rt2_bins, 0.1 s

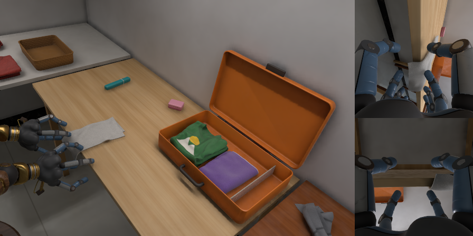R 599 -120 -19, 91 5 -41, 25 72 65, 110, tips 0 -65 179, 65 0 179, 0 65 179, -64 0 179. L 597 74 -10, 90 -13 -41, 39 66 65, 88, tips 0 54 179, 54 0 179, 0 -54 179, -54 0 179. Base. Camera 364 -925 850, 53 58 -61, 78 -62 8

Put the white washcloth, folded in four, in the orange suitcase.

0 133 128 127 128 128 127 111 128 128 128 128 128 128 128 128 128 128 128 128 133 128 128 128 128 129 140 128 128 128 128 128 128 128 128 128 128 128 128 128 128 128
